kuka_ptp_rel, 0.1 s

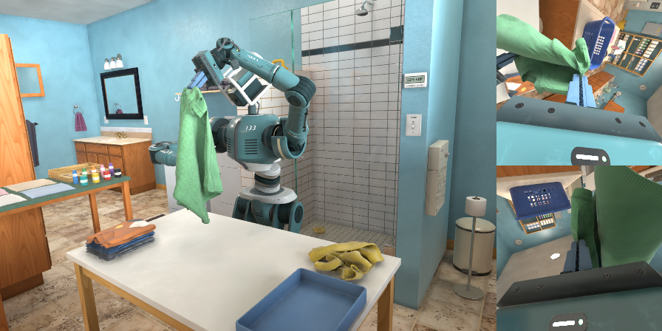R joints 81 15 -97 109 -12 -69 93, 529 98 1107, 90 44 -3, -44 89 -5, 2. L joints 133 33 -82 88 82 -93 -36, 518 153 1419, 79 1 -61, 61 1 79, 3. Torso joints 425. Base. Camera 1258 973 1382, -76 -62 -20, -63 78 -5

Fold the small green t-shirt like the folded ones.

R: PTP_REL {A1 1.18, A2 1.12, A3 -0.44, A4 0.86, A5 1.62, A6 0.59, A7 -1.32}
R: GRIP(0.0)
L: PTP_REL {A1 -0.16, A2 0.35, A3 -0.05, A4 0.39, A5 -0.08, A6 0.14, A7 0.05}
L: GRIP(0.0)
